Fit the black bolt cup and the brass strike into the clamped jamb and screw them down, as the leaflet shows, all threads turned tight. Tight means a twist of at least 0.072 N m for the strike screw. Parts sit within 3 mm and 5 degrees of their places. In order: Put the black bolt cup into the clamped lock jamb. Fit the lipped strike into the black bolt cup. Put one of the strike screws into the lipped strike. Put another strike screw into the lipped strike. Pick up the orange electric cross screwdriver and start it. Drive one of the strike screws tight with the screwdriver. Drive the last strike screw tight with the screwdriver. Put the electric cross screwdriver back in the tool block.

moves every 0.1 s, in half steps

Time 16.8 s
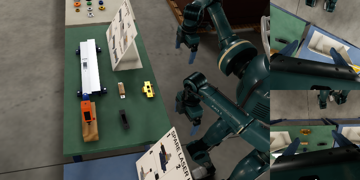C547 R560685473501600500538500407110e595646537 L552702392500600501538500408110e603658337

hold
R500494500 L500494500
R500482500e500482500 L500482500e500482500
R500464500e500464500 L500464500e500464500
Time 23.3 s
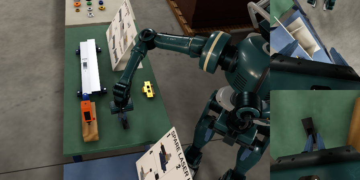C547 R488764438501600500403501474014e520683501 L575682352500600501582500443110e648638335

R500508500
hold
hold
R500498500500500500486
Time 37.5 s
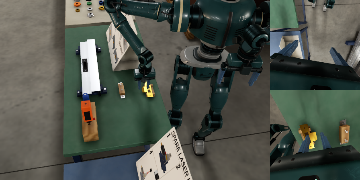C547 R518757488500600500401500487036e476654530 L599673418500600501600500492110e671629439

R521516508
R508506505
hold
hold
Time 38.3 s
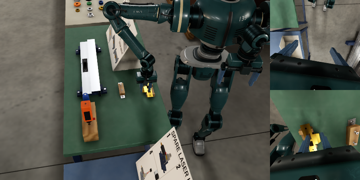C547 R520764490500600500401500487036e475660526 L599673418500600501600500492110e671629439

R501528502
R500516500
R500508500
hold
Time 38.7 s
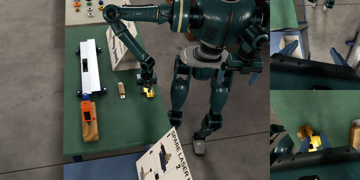C547 R520767490500600500401500487036e475663525 L599673418500600501600500492110e671629439

R500500500
R500500500501500502464
R500500500
hold
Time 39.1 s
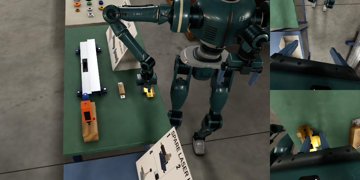C547 R520767490499600500401499487029e475663524 L599673418500600501600500492110e671629439

hold
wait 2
R500492500
R496484498
R481466493
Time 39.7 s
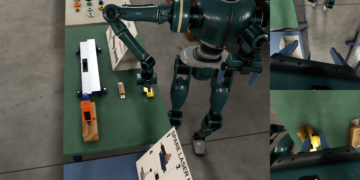C547 R520766490499600500401499487029e475662525 L599673418500600501600500492110e671629439

R460454484
R428448478
R399448472
R381454476e516442542
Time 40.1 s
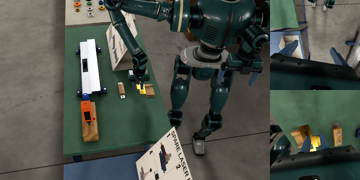C547 R507756486499600500401500487029e477650532 L599673418500600501600500492110e671629439

R371460484500498500500e516456542
R367468496
R369472507500496500500
R371476522
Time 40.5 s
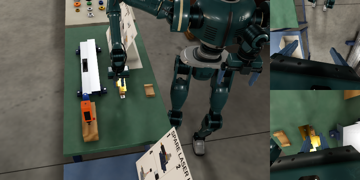C547 R480749484500600500401500486029e480642539 L599673418500600501600500492110e671629439

R372478535
R376482549500498500500
R382486560
R388492574500496500500e503510521
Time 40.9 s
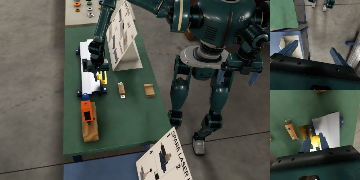C547 R457746492500600500401500485029e481640542 L599673418500600501600500492110e671629439

R397496585
R406502596
R415508603501498502500
R426518606
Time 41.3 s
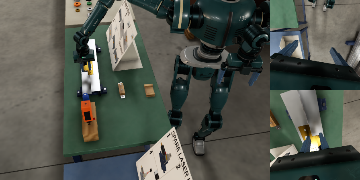C547 R433746513500600500401500483029e482643546 L599673418500600501600500492110e671629439

R441524596
R460526573
R477522547503498501500
R490512522
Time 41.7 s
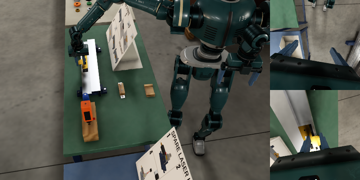C547 R424751529500600500402500483029e481649546 L599673418500600501600500492110e671629439

hold
R501500502500500500500
hold
hold
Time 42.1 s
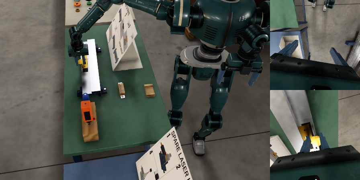C547 R424752530500600500402500482029e481649546 L599673418500600501600500492110e671629439

R501512502501500497500
R502524503502500496500
R501534502504500495500
R500534500
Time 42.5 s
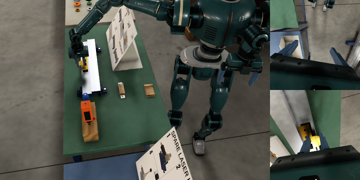C547 R424755530502600501402502482029e479653544 L599673418500600501600500492110e671629439

R500526500
R499516498500500500500
R501506495
R500506493499498498500
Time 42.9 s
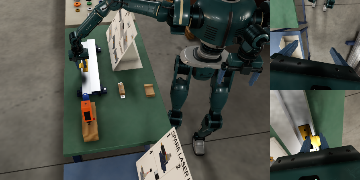C547 R424759530503600502402503482029e478655541 L599673418500600501600500492110e671629439

hold
R497502495498500501500
R496500498498500504500
R496500498497500507500
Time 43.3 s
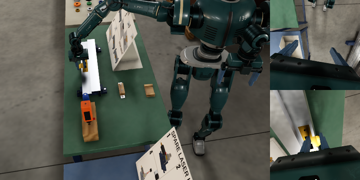C547 R424760530503600502402503482029e478656541 L599673418500600501600500492110e671629439

R497500499497500507500
R497500499497500507500
hold
hold
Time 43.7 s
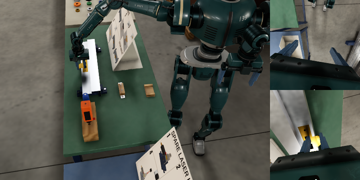C547 R424760530499600501402499481029e479654542 L599673418500600501600500492110e671629439

R499502498498500501510
R499502498498500501507
R500500500
hold
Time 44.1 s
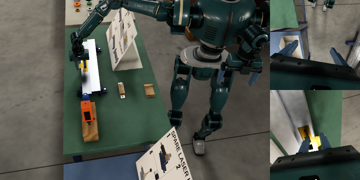C547 R423760529498600500402498481036e479654542 L599673418500600501600500492110e671629439

hold
hold
hold
R501492502
R504480500
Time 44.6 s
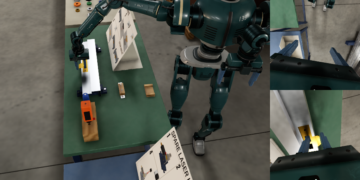C547 R424759530498600500402498481036e479654543 L599673418500600501600500492110e671629439

R514458489500496500500
R528440473502488499494e521454534
R552430455502478499500
R575432438499470498493
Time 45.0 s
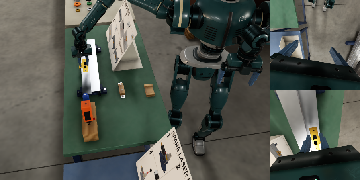C547 R432746523499600500404499471025e483645549 L599673418500600501600500492110e671630439

R594448431499462498500
R606466431500458500495
R615484435502456499500
R619500442501456497500e511472498
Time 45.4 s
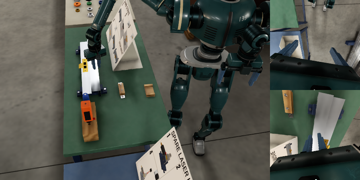C547 R454740509499600500417499443018e488632551 L599673418500600501600500492110e671630439

R619520449501456497500e500488493
R619536456499458498500
R610554466499464498500
R597564474499470498500
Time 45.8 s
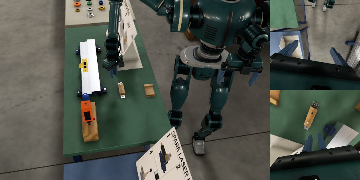C547 R477748501499600500436499423018e486632547 L599673418500600501600500492110e671629439

R568558485501478497500
R541544494502486499500
R516522500500494500500
hold
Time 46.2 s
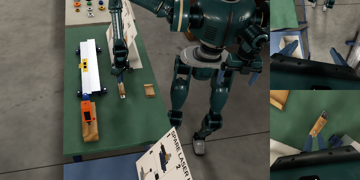C547 R485755499500600500443500418018e482638541 L599673418500600501600500492110e671629439

R500500500
hold
hold
R500512500
R501524502
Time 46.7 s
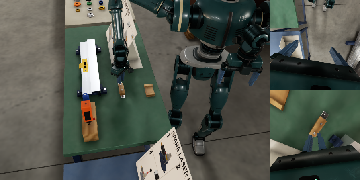C547 R485756499500600500443500418018e482638541 L599673418500600501600500492110e671629439

R501532502
R501532502
R501524502
R501516502
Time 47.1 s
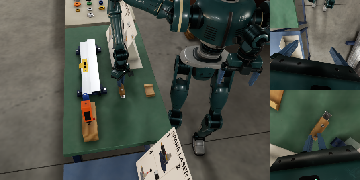C547 R485762500500600500443500418018e480642538 L599673418500600501600500492110e671629439

hold
hold
hold
R500500500500500500482
hold
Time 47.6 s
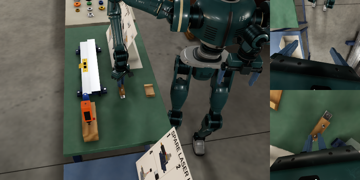C547 R485763500500600500443500418018e479643537 L599673418500600501600500492110e671629439

hold
hold
hold
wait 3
R500494500
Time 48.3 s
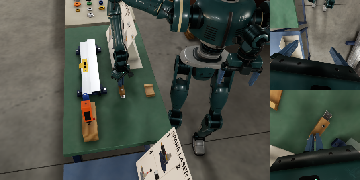C547 R485763500500600500443500418008e479643537 L599673418500600501600500492110e671629439

R498486501
R491468505
R482452513
R464436529e531444540
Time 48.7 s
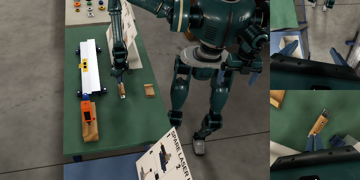C547 R483757501500600500443500418008e482638540 L599673418500600501600500492110e671629439

R444432546e539442549
R425442562e540456551
R414456571
R406470573
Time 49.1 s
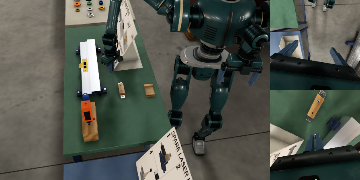C547 R469745513500600500443500418008e490628551 L599674418500600501600500492110e671630439

R406478576
R404488577
R404496577
R404506577
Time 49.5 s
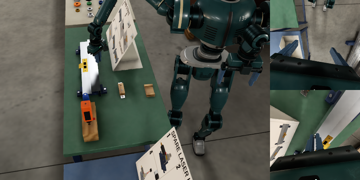C547 R449742528500600499443500418008e492633558 L599673418500600501600500492110e671629439

R406514576
R412526572e479566503
R423536563e476570496
R444538546501502502500
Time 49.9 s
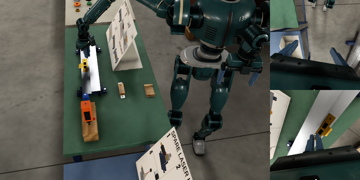C547 R431747543500600499443500418008e488646560 L599673418500600501600500492110e671629439

R466530525
R486516511503500501500
R495506503
hold
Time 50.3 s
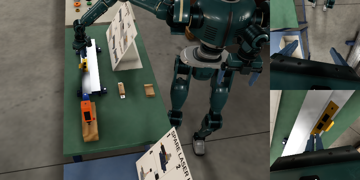C547 R426751547500600500443500418008e486651558 L599673418500600501600500492110e671629439

hold
R501504497
R501508497
R501510497
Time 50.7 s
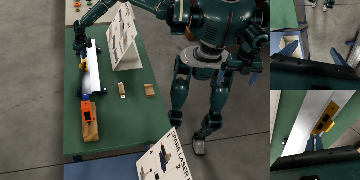C547 R427752546500600500443500418008e486652557 L599673418500600501600500492110e671629439

R501512497
R501514497
R500516500
R500514500
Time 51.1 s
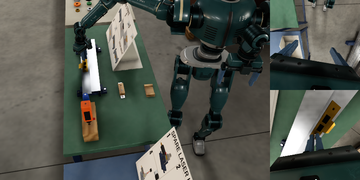C547 R427755546500600500443500418008e485653557 L599673418500600501600500492110e671629439

R500514500
hold
hold
R500508500
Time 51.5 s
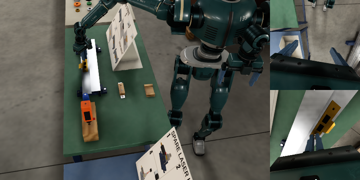C547 R427755546500600500443500418008e485654557 L599674418499600501600501492110e671629439

R500502500
R500492500
R500480500
R501476502
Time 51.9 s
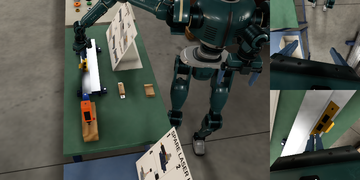C547 R426752546500600500443500418008e485652557 L599673418500600501600500492110e671629439

R501482502
R500492500
hold
hold
hold
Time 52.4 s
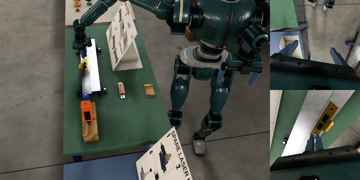C547 R427751546500600500443500418008e486651558 L599673418500600501600500492110e671629439

R500504500
R499508498
R499514498
R502516499
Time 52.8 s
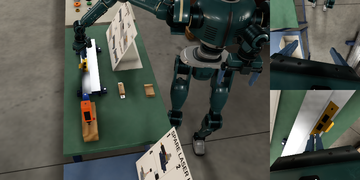C547 R427753546500600500443500418008e485652557 L599673418500600501600500492110e671629439

R502516499
R500516500
R498514501
R500514500
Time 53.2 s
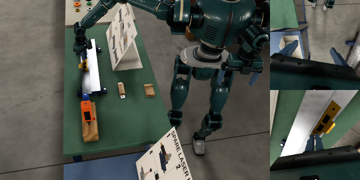C547 R427755546500600500443500418008e485653556 L599673418500600501600501492110e671629439

hold
hold
hold
R500506500
R500500500
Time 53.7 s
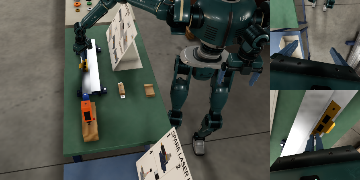C547 R427755546500600500443500418008e485653556 L599674418500600501600500492110e671629439

R500490500
R500478500
R500476500
R500482500
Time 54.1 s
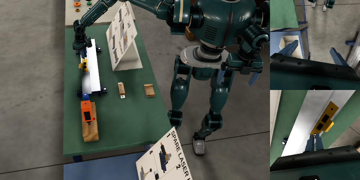C547 R427751546500600500443500418008e486651557 L599673418500600501600500492110e671629439

hold
R500498500
hold
hold
R500504500
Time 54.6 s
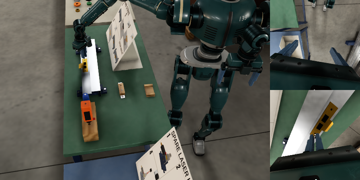C547 R427751546500600500443500418008e486650558 L599673418500600501600500492110e671629439

R498510501
R498514501
R500516500
R502516499
